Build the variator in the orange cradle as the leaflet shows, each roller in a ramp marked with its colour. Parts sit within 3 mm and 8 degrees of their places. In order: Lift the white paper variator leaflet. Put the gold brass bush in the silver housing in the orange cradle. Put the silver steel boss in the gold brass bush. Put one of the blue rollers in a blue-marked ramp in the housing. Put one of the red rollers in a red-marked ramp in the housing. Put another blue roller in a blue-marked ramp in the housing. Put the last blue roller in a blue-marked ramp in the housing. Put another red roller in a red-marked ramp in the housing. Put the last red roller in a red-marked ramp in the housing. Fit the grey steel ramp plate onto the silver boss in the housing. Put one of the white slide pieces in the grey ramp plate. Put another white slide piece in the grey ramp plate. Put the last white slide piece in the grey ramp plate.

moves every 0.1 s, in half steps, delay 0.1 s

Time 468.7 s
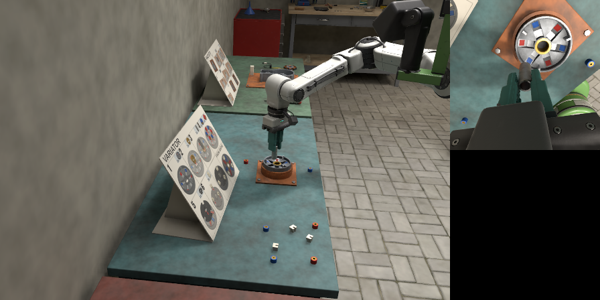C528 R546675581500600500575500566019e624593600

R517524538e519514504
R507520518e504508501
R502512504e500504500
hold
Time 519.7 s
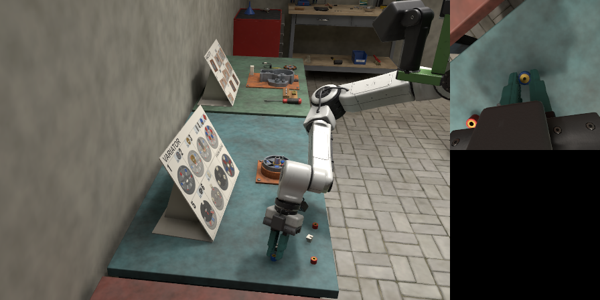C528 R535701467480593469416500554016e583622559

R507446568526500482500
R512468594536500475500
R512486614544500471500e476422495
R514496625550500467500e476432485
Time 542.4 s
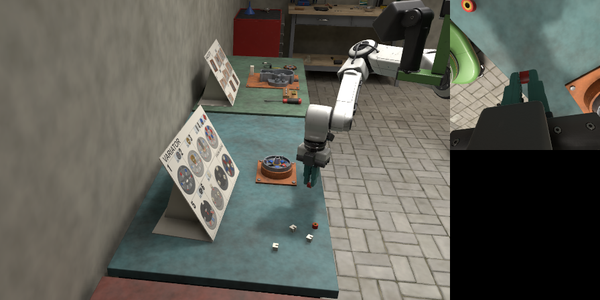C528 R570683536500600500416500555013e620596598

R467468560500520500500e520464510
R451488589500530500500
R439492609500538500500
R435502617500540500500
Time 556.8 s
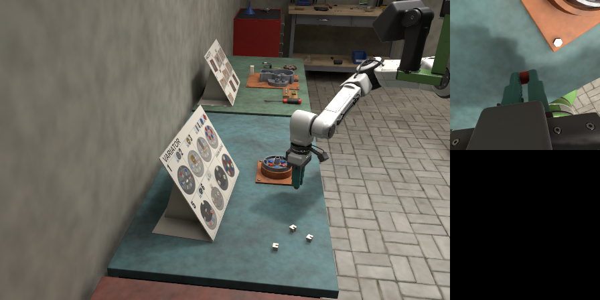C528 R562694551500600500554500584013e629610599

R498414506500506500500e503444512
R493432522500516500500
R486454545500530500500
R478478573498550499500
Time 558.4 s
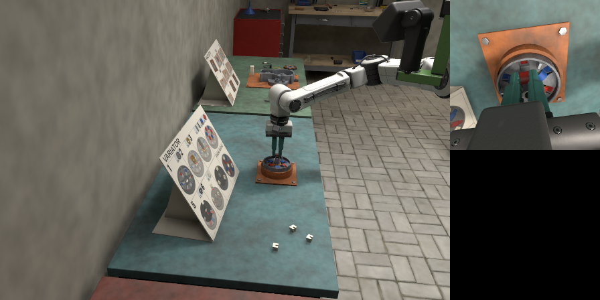C528 R549690594500600500600500494013e632608600

hold
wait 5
R498502499
R498506499
R500508500
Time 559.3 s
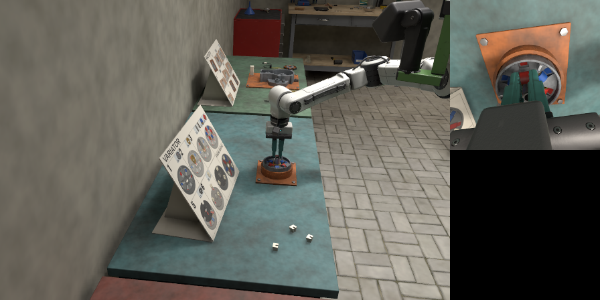C528 R549691594500600500600500494013e632609600

R500508500
R500508500
R500510500
R500500500
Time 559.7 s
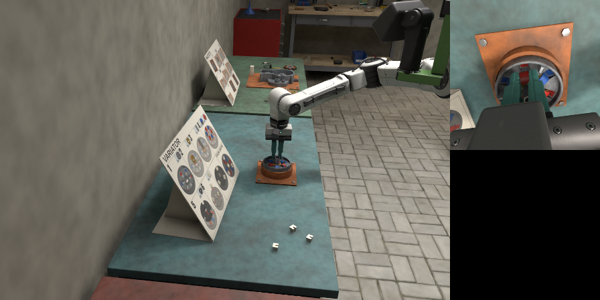C528 R549692594500600500600500494013e632610600

R500498500
hold
hold
hold
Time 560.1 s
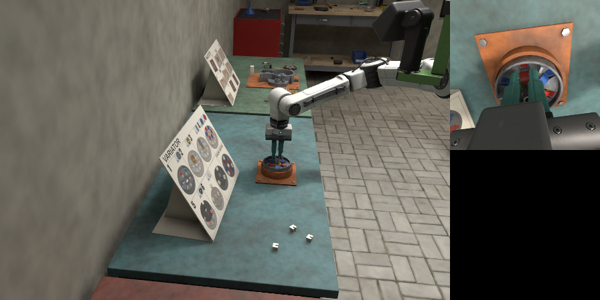C528 R549692594500600500600500494013e632610600

hold
R500496500
R500494500
hold
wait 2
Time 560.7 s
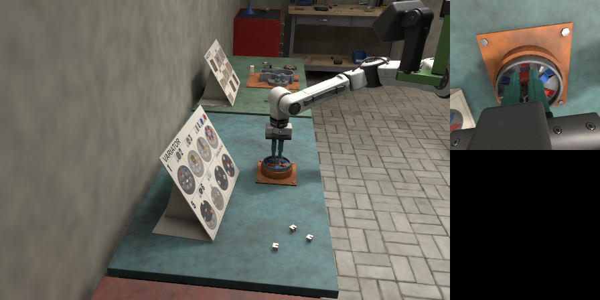C528 R549692594500600500600500494013e632610600

R503502500
R503506500498502499500
R502508501
R500508500
R500506500
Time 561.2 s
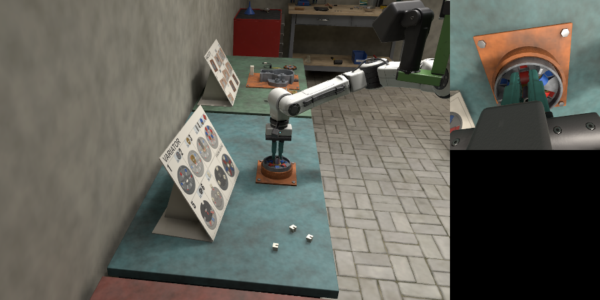C528 R549693594500600500600500493013e632611600

hold
hold
R501500498
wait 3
R500498500500500500510
R500498500500500500503
R500494500
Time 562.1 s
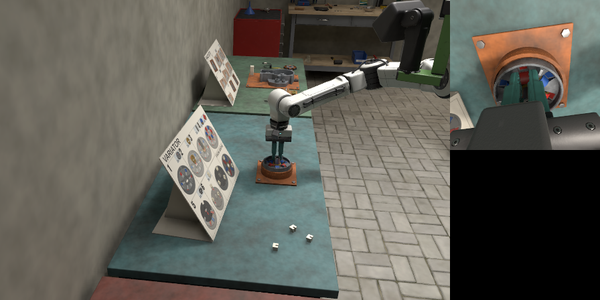C528 R549694594500600500600500493013e632611599

R500484500
R500466500
R500446500
R500444500e503464510
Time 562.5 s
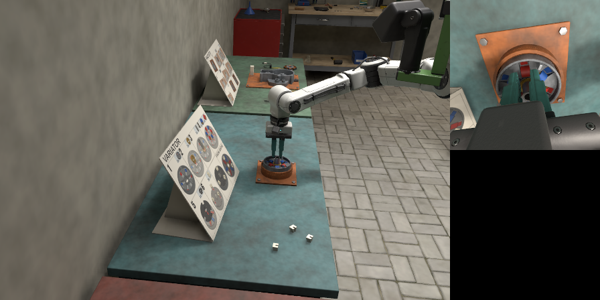C528 R549690594500600500600500493016e632610600

R500456500
R500474500
hold
hold
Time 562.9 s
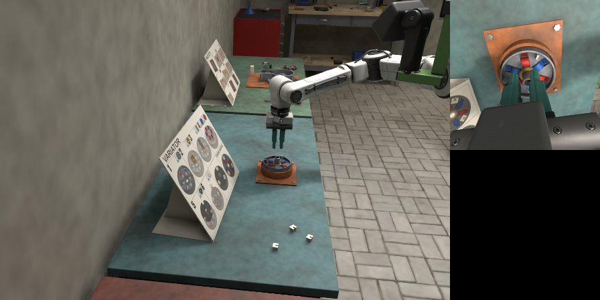C528 R549681594500600500600500494016e633604601

hold
B501498501
B503492504
B506484508
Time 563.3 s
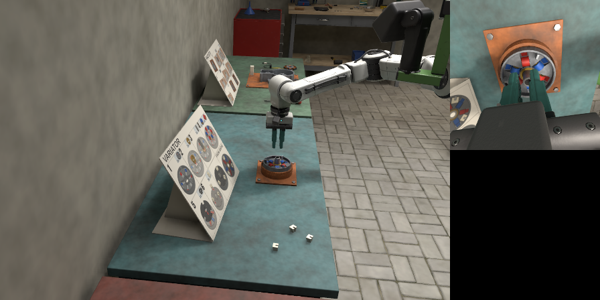C528 R549681594500600500600500494016e633604602

B510475512
B514468516
B517461520
B519454523
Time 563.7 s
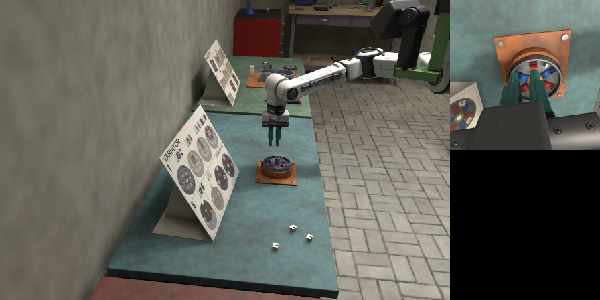C528 R545681599500600500600500498016e629604609

B521448526
B524444529
B526441531
B526439531
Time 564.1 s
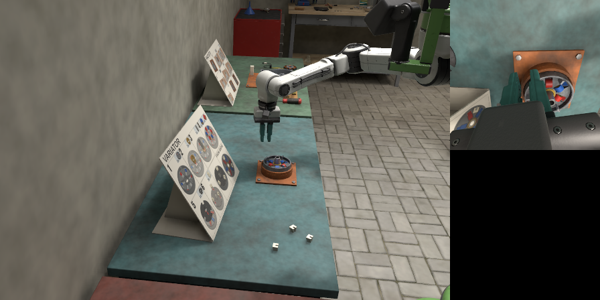C528 R537681609500600500600500506016e621604625

B527437532
B527437532
B526438531
B525441530
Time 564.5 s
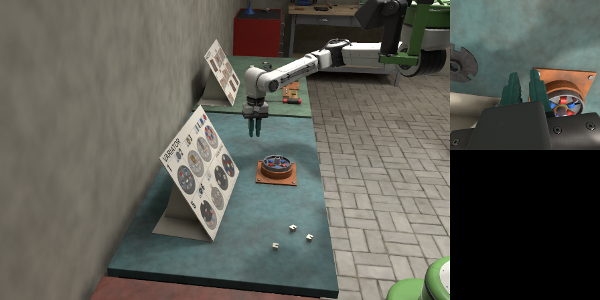C528 R527681620500600500599500516016e609604644

B524444529
B522449526
B519454523
B517461520
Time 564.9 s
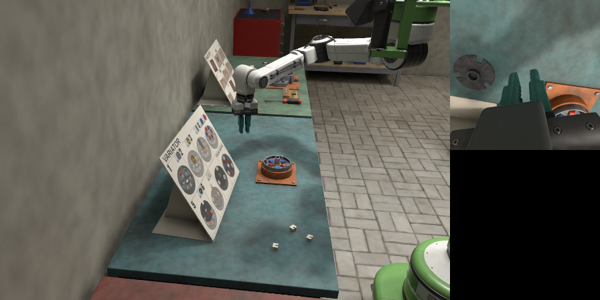C528 R518681628500600500597500524016e596604659

B514468517
B510475512
B506483508
B503492504
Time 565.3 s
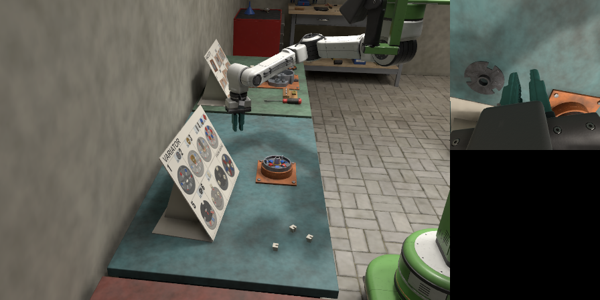C528 R512681633500600500596500529016e588604668

hold
hold
hold
R489500492500488500528
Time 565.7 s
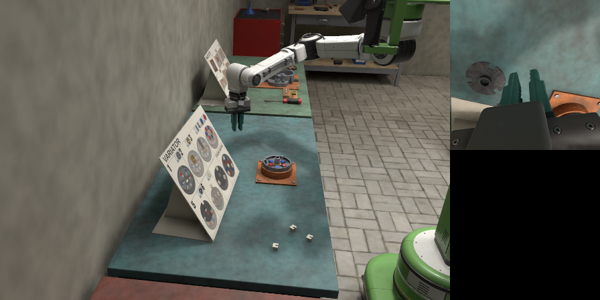C528 R512681633500600500596500529016e587604669

R476502479500474500500
R452514461500450500500
R433530450500430500500e433508440
R423546440500420500500e421512421
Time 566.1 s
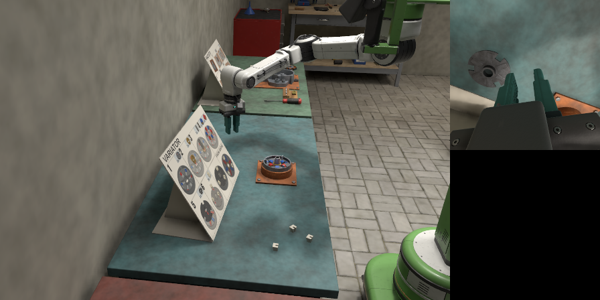C528 R504683627501600500585500553030e582605665

R424552441500422503500e429522417
R442544454500438503500e447520431
R464530471502460501500
R482514487500482500500
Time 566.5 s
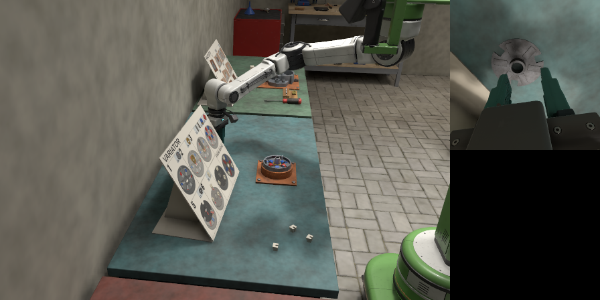C528 R492692617501600500552500585044e567608649

R495504496499494502500
hold
R502500501
hold
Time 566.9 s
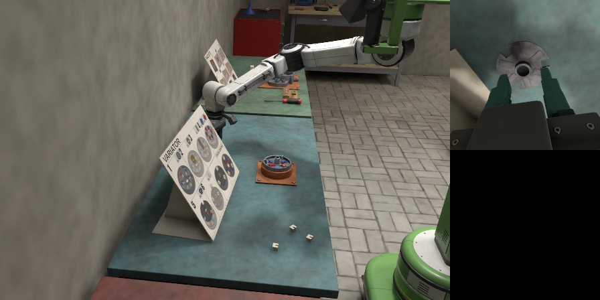C528 R489694616500600500545500589044e566609646

hold
R505508494
R507518488
R504534491
